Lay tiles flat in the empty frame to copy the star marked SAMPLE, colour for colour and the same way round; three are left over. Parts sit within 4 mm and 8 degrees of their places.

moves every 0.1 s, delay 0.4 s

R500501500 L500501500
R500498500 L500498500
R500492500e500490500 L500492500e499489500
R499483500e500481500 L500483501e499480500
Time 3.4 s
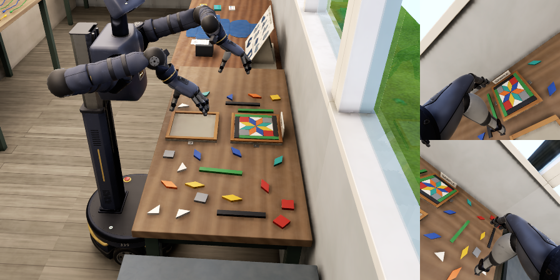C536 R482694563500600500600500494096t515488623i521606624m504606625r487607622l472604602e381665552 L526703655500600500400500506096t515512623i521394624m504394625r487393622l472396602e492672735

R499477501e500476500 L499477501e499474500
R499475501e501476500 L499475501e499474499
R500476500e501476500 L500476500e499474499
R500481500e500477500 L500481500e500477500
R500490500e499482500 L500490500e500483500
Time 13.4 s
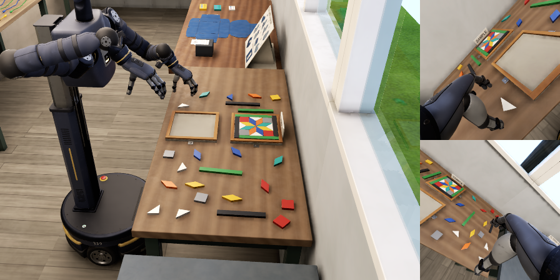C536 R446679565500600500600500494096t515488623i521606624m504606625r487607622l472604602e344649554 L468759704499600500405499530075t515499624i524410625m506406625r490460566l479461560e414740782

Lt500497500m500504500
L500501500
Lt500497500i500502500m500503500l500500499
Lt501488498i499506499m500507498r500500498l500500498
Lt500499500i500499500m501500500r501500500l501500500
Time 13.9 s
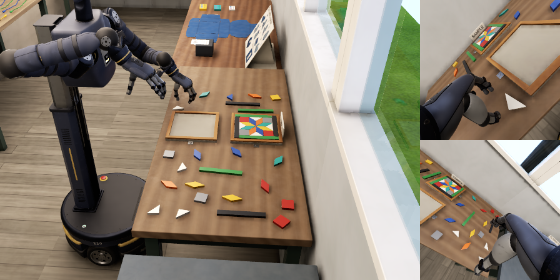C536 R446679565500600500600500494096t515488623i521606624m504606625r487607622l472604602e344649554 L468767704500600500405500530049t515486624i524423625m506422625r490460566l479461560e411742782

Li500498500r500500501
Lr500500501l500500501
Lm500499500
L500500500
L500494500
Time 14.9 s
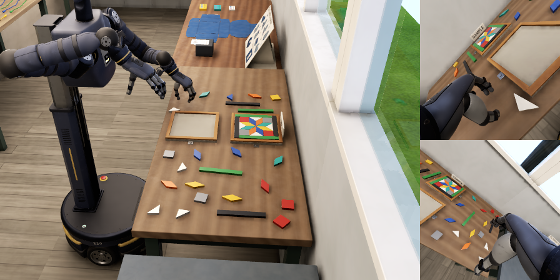C536 R446679565500600500600500494096t515488623i521606624m504606625r487607622l472604602e344649554 L468764704500600500405500530044t515482624i524424625m507424625r490460566l478461560e412741782

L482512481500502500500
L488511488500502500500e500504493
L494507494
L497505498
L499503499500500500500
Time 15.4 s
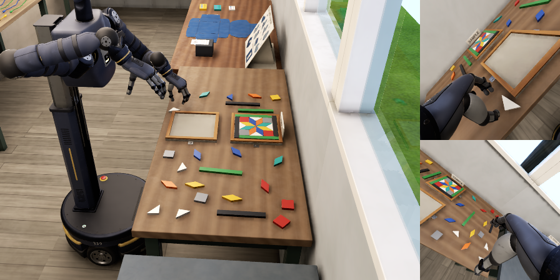C536 R446679565500600500600500494096t515488623i521606624m504606625r487607622l472604602e344649554 L459765695500600500406500534044t515482624i524424625m507424625r490460566l478461560e412745776

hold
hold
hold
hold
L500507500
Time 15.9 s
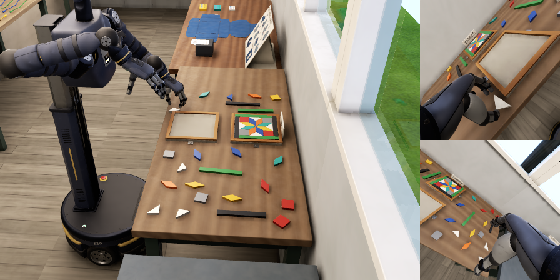C536 R446679565500600500600500494096t515488623i521606624m504606625r487607622l472604602e344649554 L458767693500600500406500535044t515482624i524424625m507424625r490460566l478461560e412746775

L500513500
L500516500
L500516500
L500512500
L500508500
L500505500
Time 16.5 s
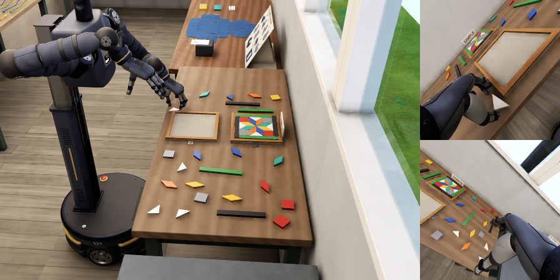C536 R446679565500600500600500494096t515488623i521606624m504606625r487607622l472604602e344649554 L458770693500600500406500535044t515482624i524424625m507424625r490460566l478461560e410746776

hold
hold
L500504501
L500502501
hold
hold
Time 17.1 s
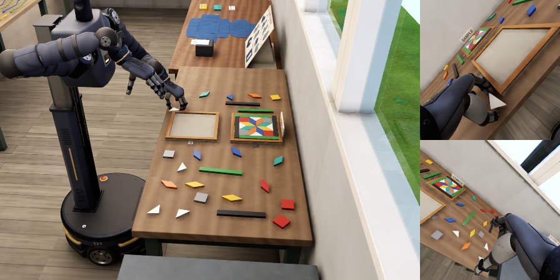C536 R446679565500600500600500494096t515488623i521606624m504606625r487607622l472604602e344649554 L458773693500600500406500535044t515483624i524424625m507424625r490460566l478461560e409747776

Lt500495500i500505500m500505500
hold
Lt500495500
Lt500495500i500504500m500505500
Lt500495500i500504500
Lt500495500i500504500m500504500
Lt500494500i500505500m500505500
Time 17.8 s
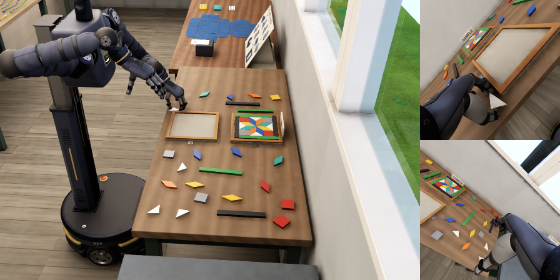C536 R446679565500600500600500494096t515488623i521606624m504606625r487607622l472604602e344649554 L458773693500600500406500535037t515480624i524428625m507429625r490460566l478461560e409747776

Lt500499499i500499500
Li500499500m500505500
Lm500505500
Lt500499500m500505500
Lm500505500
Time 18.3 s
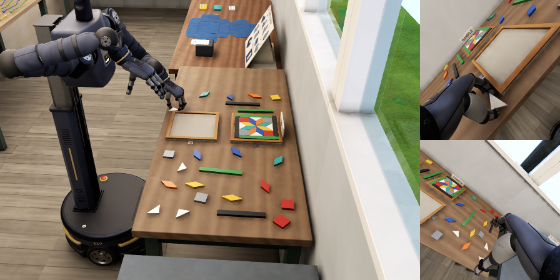C536 R446679565500600500600500494096t515488623i521606624m504606625r487607622l472604602e344649554 L458773693500600500406500535031t515479625i524432626m506435625r490460566l478461560e409747776

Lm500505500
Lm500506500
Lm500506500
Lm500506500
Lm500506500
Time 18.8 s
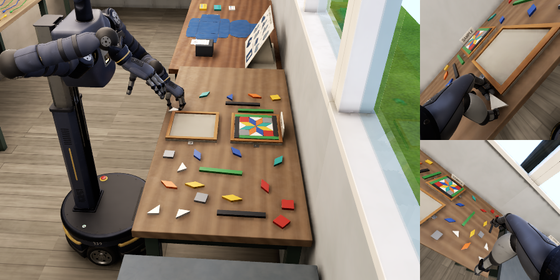C536 R446679565500600500600500494096t515488623i521606624m504606625r487607622l472604602e344649554 L458773693500600500406500535029t515480624i524431625m506441626r490460566l478461560e409747776

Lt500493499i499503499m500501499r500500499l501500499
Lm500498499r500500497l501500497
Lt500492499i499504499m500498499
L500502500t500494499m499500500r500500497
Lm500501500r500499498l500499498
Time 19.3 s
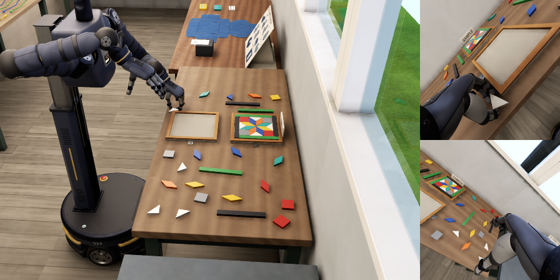C536 R446679565500600500600500494096t515488623i521606624m504606625r487607622l472604602e344649554 L458773693500600500406500535025t515479624i524431625m506448626r490460566l478461560e409747776

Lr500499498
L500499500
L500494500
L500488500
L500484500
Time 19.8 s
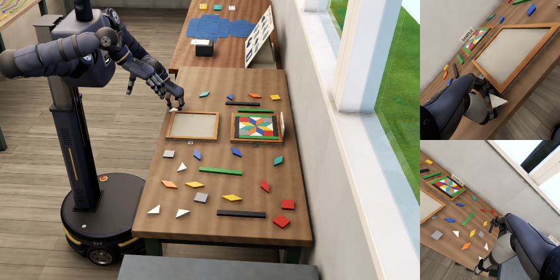C536 R446679565500600500600500494096t515488623i521606624m504606625r487607622l472604602e344649554 L458773693500600500406500535023t515477624i524432625m506447625r490459562l479460556e409747776

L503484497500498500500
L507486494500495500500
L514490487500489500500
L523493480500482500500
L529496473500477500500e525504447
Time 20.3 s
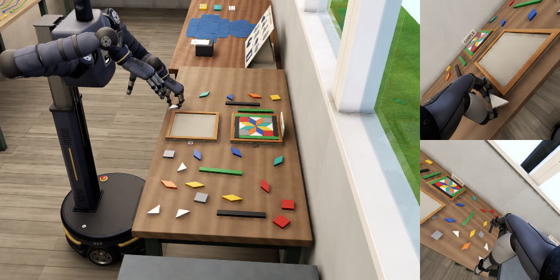C536 R446679565500600500600500494096t515488623i521606624m504606625r487607622l472604602e344649554 L458766693500600500406500534023t515477624i524431625m506447625r490459561l479460555e411746774

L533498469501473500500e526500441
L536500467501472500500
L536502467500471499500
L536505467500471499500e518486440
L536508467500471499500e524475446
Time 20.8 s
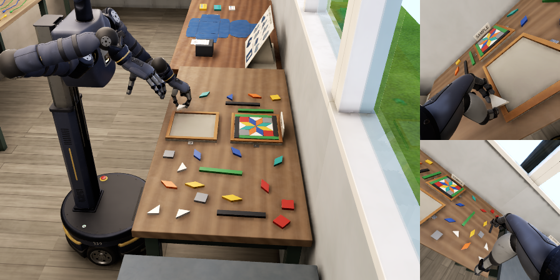C536 R446679565500600500600500494096t515488623i521606624m504606625r487607622l472604602e344649554 L470763682499600500400499500023t515477624i524431625m506447625r490459561l479460555e422749752

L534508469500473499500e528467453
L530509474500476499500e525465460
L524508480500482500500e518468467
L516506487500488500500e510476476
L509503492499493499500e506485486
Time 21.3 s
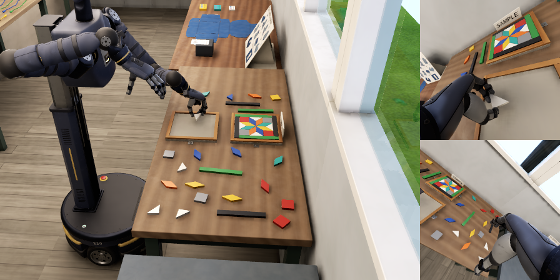C536 R446679565500600500600500494096t515488623i521606624m504606625r487607622l472604602e344649554 L489765664500600500413500450023t515477624i524431625m506447625r490459561l479460555e433739722

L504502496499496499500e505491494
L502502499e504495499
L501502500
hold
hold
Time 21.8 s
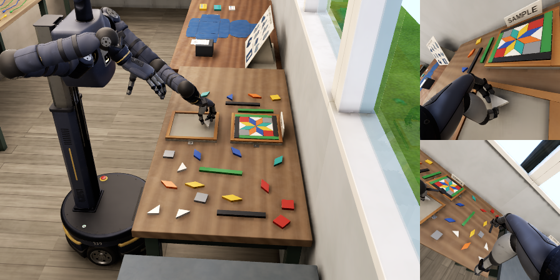C536 R446679565500600500600500494096t515488623i521606624m504606625r487607622l472604602e344649554 L497767658500600500426500433023t515477624i524431625m506447625r490459561l479460555e438728711

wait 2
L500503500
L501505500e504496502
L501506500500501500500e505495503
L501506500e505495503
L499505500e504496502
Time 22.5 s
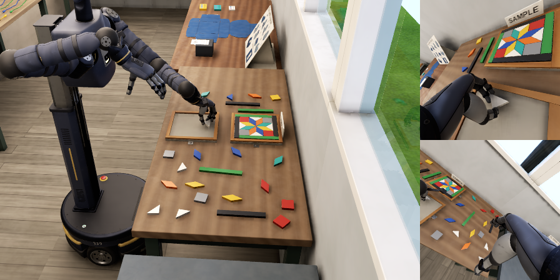C536 R446679565500600500600500494096t515488623i521606624m504606625r487607622l472604602e344650554 L497768657500600500426500433023t515477624i524431625m506447625r490459561l479460555e439728711

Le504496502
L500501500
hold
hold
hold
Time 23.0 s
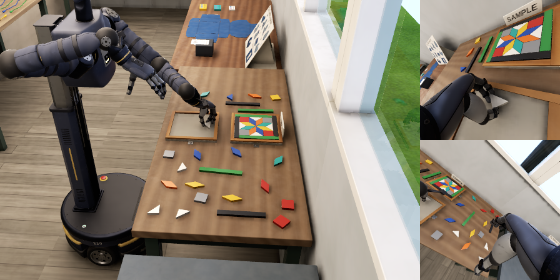C536 R446679565500600500600500494096t515488623i521606624m504606625r487607622l472604602e344649554 L497770657500600500426500433023t515477624i524431625m506447625r490459561l479460555e440726712

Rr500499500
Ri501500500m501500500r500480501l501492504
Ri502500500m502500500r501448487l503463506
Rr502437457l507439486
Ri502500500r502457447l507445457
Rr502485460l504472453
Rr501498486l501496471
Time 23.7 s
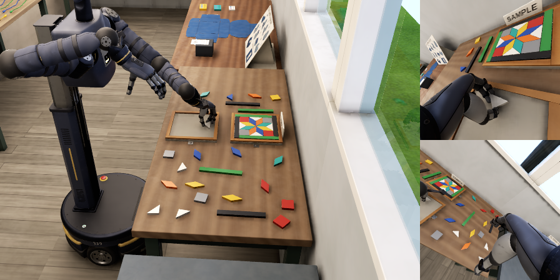C536 R446679565500600500600500494096t515488623i522605624m505606625r488584622l473593607e344649554 L497770657500600500425500433023t515477624i524431625m506447625r490459561l479460555e440726712

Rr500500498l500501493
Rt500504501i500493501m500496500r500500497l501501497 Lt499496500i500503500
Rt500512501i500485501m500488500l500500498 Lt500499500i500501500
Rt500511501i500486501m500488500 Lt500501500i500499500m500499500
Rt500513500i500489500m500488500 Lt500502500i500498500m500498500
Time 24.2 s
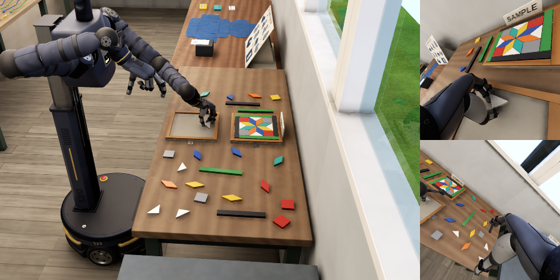C536 R446679565500600500600500494096t515488623i524605624m506606625r490540570l479539562e344649554 L497770657500600500425500433023t515477624i524431625m506447625r490459561l479460555e440726712

Rt500512500i500489500m500488500 Lt500503500i500497500m500496500
Rt500513500i500489500m500488500 Lt500505500i500496500m500495500
Rt500513500i500489500m501488500 Lt500507500i500492500m500483500r500500502l500500502
Rt500512500i500495500m501488500 Li500494500m500482500l500501503
Ri500495500m500495500 Lt500501500i500497500r500501503
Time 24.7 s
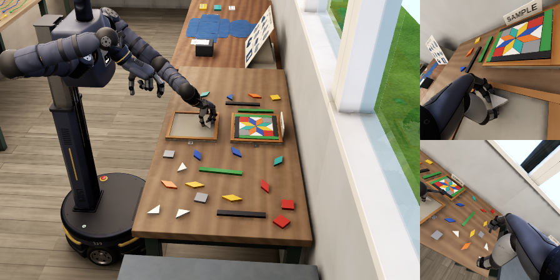C536 R446679565500600500600500494069t515504624i524587626m506590625r490540567l479539560e344649554 L497770657500600500425500433027t515479624i524429625m506445625r490459561l479460555e440726712

Rt500502500i500496500m500495500 Lt500497500r500500502l500501502
Rt500498500i500499500m500499500 Lr500500502
Rt500506499i500495499m500494499r500500499l500500499 Lr500500502
R500503501t500502500i500499500m500499500l501500500 L500500500
R503510502500501500500t500507499i500495499m500496499r500500499l500500499 L500494500e506493502
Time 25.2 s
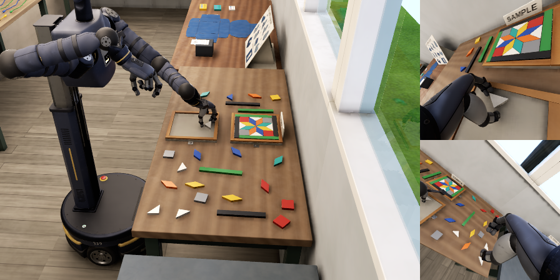C536 R446679565500600500600500494041t515519624i524575626m506576625r490540567l479539560e344649554 L497770657500600500425500433044t515484624i524423625m506425625r490460564l478461558e440726712

R507519504500502500500t500499500i500501500m500501500l500500501 L500487502e511488506
R511531506500503500500 L502485508500502500500i500502500e514487515
R514540507500503500500 L504487517500505500500e516488526
R516547509500504500500 L506487531500510500500e519487545
R517551510500505500500r500500501 L508487543500514501500e517488559
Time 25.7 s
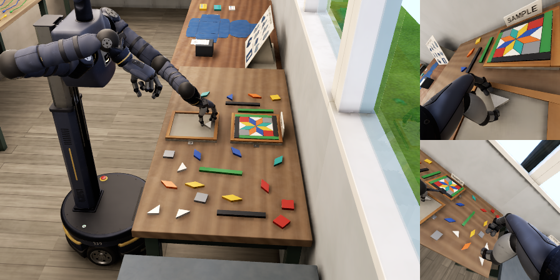C536 R447683566500600500600500493033t515523624i524571625m506571625r490540566l479539559e345650554 L497767657500600500425500433043t515482624i524423625m506425625r490460566l478461559e442724713

R517553511500505500500 L511486554500518501500e511491568
R517555510500504499500l500500499 L512486559500519501500e503492572
R518556509499504499500 L512487561500520500500e496489573
R518557509499505500500 L511489560500520500500e490487570
R517558509500505500500 L511490560500520500500e483490566
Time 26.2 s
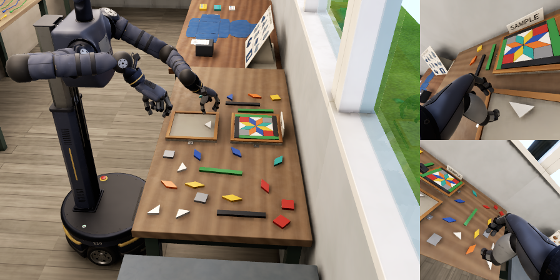C536 R455707570499600500599501485037t515521624i524573625m506573625r490540566l478539560e355653550 L501759675500600500413500450042t515482624i524425625m506425625r490460566l478461559e450719738

R517559509500505499500 L511491560500520501500
R518560509499505499500 L512492560500520501500
R518560509499505500500e519573507 L512492560500520500500
R516555508500504500500e516556511 L512494561500520500500
R513546507499503499500 L511495560500519500500
